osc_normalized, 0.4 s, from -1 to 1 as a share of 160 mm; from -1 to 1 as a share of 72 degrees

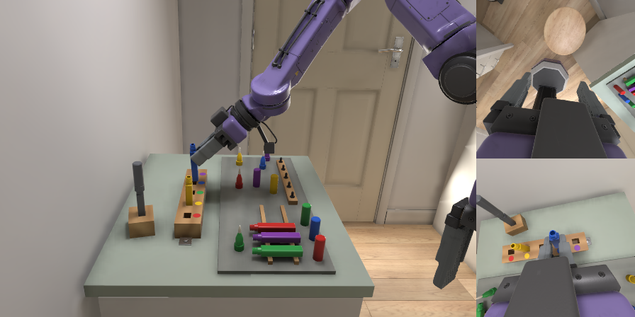R 472 -591 102, 59 -41 -69, -56 -83 1, 17. L 476 -6 164, 0 0 -100, 0 -100 0, 94. Camera 834 57 421, -54 -74 -40, -82 58 3

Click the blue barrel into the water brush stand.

[0.003, -0.009, -0.002, -0.007, -0.018, -0.001, 1.00, 0.000, -0.002, 0.000, 0.000, 0.000, -0.001, -1.00]
